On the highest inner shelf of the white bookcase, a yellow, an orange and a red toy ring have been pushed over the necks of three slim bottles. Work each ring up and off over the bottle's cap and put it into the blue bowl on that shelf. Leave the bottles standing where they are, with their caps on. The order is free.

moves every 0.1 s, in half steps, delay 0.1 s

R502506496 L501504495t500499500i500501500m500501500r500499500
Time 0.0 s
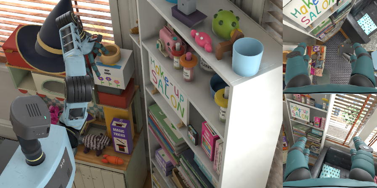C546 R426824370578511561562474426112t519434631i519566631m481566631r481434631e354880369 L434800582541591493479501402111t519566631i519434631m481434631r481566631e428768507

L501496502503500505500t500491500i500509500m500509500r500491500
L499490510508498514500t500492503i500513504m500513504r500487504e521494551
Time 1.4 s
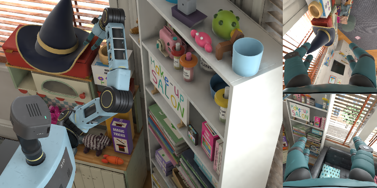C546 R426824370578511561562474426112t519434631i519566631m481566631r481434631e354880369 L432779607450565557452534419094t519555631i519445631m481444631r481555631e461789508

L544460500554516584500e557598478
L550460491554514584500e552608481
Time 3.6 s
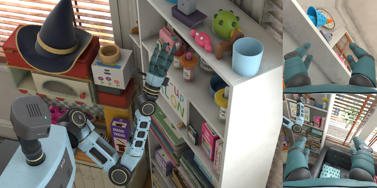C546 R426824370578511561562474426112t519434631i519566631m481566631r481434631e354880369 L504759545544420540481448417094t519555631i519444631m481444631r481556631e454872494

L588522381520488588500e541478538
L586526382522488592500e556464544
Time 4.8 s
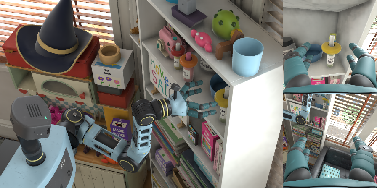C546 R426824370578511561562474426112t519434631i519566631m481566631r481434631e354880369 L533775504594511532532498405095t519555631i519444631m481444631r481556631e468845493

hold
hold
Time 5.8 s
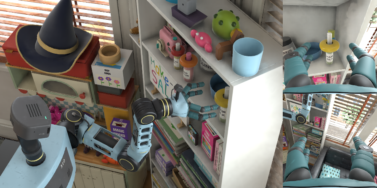C546 R426824370578511561562474426112t519434631i519566631m481566631r481434631e354880369 L533775503594514531531500405095t519555631i519444631m481444631r481556631e468844492

hold
hold
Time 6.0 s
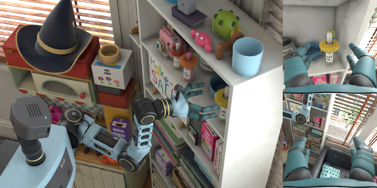C546 R426824370578511561562474426112t519434631i519566631m481566631r481434631e354880369 L534775503594514531531500405095t519555631i519444631m481444631r481556631e468844492

hold
hold
L515500503
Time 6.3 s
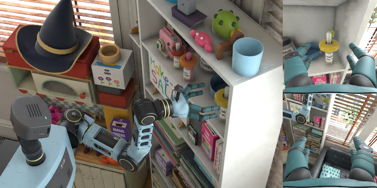C546 R426824370578511561562474426112t519434631i519566631m481566631r481434631e354880369 L534775503594514531531500405095t519555631i519444631m481444631r481556631e468844492

L530498508
L553500515
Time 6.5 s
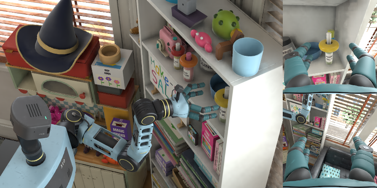C546 R426824370578511561562474426112t519434631i519566631m481566631r481434631e354880369 L534775503594514531531500405095t519555631i519444631m481444631r481556631e468843493

L568502520
L575506521
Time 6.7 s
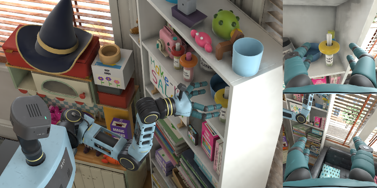C546 R426824370578511561562474426112t519434631i519566631m481566631r481434631e354880369 L538775505594514531532500405095t519555631i519444631m481444631r481556631e469842494

L572510520
L560510516
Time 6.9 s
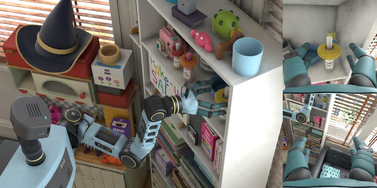C546 R426824370578511561562474426112t519434631i519566631m481566631r481434631e354880369 L544775507594514531532500405095t519555631i519444631m481444631r481556631e470841495

L547508509
L531506505
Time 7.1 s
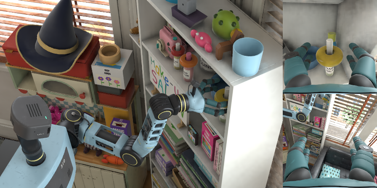C546 R426824370578511561562474426112t519434631i519566631m481566631r481434631e354880369 L549776509594514531532500405095t519555631i519444631m481444631r481556631e471841496

hold
hold
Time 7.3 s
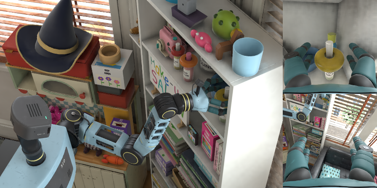C546 R426824370578511561562474426112t519434631i519566631m481566631r481434631e354880369 L551776509594514531531500405095t519555631i519444631m481444631r481556631e471840497

hold
hold
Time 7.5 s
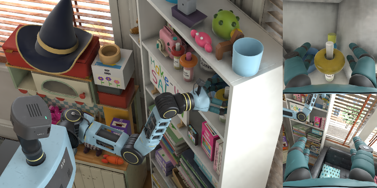C546 R426824370578511561562474426112t519434631i519566631m481566631r481434631e354880369 L551776510594514531531500405095t519555631i519444631m481445631r481555631e471840497

Lm500506500r500494500
Lm500510501r500490501
Lm500510501r500490501
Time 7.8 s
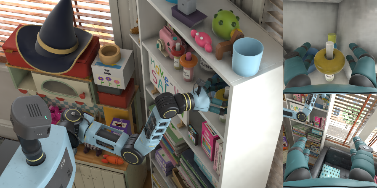C546 R426824370578511561562474426112t519434631i519566631m481566631r481434631e354880369 L551776510594514531531500405095t519555631i519444631m481449631r481551631e471840497

Lm500509500r500491500
Lm500507500r500493500
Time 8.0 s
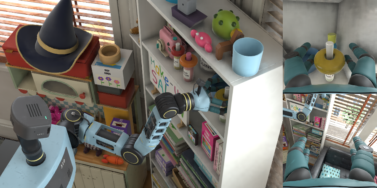C546 R426824370578511561562474426112t519434631i519566631m481566631r481434631e354880369 L551776510594514531531500405095t519555631i519444631m481453632r481547632e471840497

Lm500508500r500492500
Lm500511500r500489500
hold
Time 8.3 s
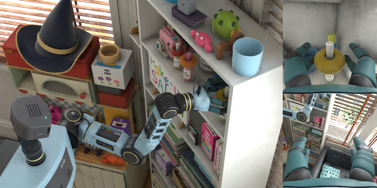C546 R426824370578511561562474426112t519434631i519566631m481566631r481434631e354880369 L551776510594514531531500405095t519555631i519444631m481454631r481546632e471840497

hold
L503490494
L504478495
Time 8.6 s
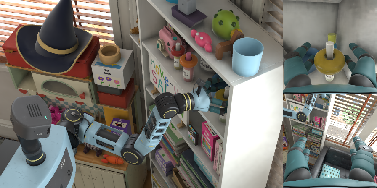C546 R426824370578511561562474426112t519434631i519566631m481566631r481434631e354880369 L551776510594514531531500405095t519555631i519444631m481454631r481546632e471840497

L504464495
L502456496
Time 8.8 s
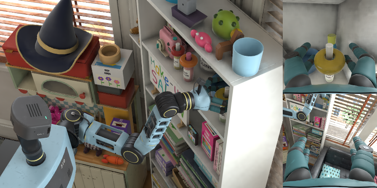C546 R426824370578511561562474426112t519434631i519566631m481566631r481434631e354880369 L552774510594514531531500405095t519555631i519444631m481454631r481546632e472838497

L502454496
L501452495
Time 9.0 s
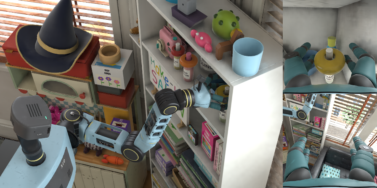C546 R426824370578511561562474426112t519434631i519566631m481566631r481434631e354880369 L551770510594514531531500405095t519555631i519444631m481454631r481546632e472834497

L502452496
L502454496
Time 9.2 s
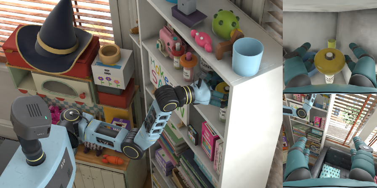C546 R426824370578511561562474426112t519434631i519566631m481566631r481434631e354880369 L551766510594514531531500405095t519555631i519444631m481454631r481546632e472830497

L502458496499500498500
L502464496
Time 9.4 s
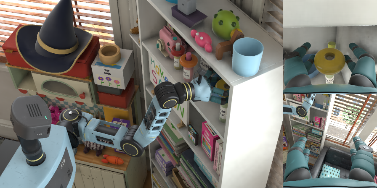C546 R426824370578511561562474426112t519434631i519566631m481566631r481434631e354880369 L551762510594514531532500405095t519555631i519444631m481454631r481546632e472826497

L503474494
hold
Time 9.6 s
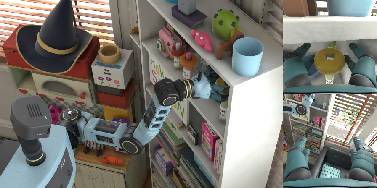C546 R426824370578511561562474426112t519434631i519566631m481566631r481434631e354880369 L551760510594514531532500405095t519555631i519444631m481454631r481546632e472824498

hold
hold
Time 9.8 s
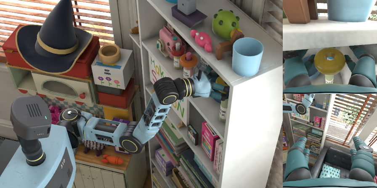C546 R426824370578511561562474426112t519434631i519566631m481566631r481434631e354880369 L551759510594514531532500405095t519555631i519444631m481454631r481546632e472823498

L504502495
hold
L501502497
L492500507499500503500
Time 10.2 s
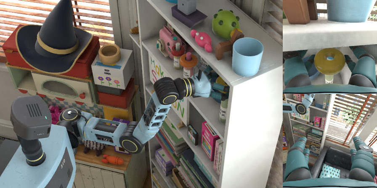C546 R426824370578511561562474426112t519434631i519566631m481566631r481434631e354880369 L551759510594514531531500405095t519555631i519444631m481454631r481546632e472823498

L481500518
L468500533500500504500
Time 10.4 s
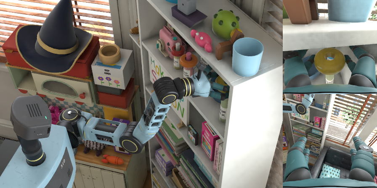C546 R426824370578511561562474426112t519434631i519566631m481566631r481434631e354880369 L550759511594514531531499405095t519555631i519444631m481454631r481546632e472823498

L460504542500500504500
L457512549500500507500e512506528
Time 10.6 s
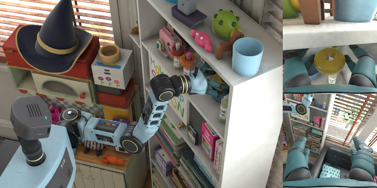C546 R426824370578511561562474426112t519434631i519566631m481566631r481434631e354880369 L547759514594515531531500405095t519555631i519444631m481454631r481546632e472825498

L458524550498500508500
L466546553497498511500
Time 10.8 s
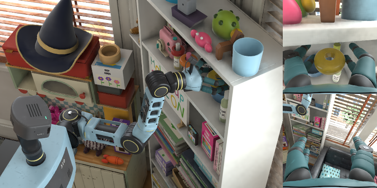C546 R426824370578511562562474426112t519434631i519566631m481566631r481434631e354880369 L543760519594517530531500405095t519555631i519444631m481454631r481546632e473826500

L476566554495498512500
L492582553496498516500
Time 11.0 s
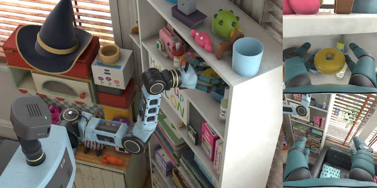C546 R426824370578511561562474426112t519434631i519566631m481566631r481434631e354880369 L540764523593520530531500405095t519555631i519444631m481454631r481546632e473830501

L505590553495498519500
L523590551493498523500
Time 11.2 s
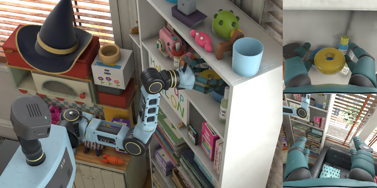C546 R426824370578511561562474426112t519434631i519566631m481566631r481434631e354880369 L540771528592524530531500405095t519555631i519444631m481454631r481546632e474834502

L538586549492498526500
L558578552489498532500
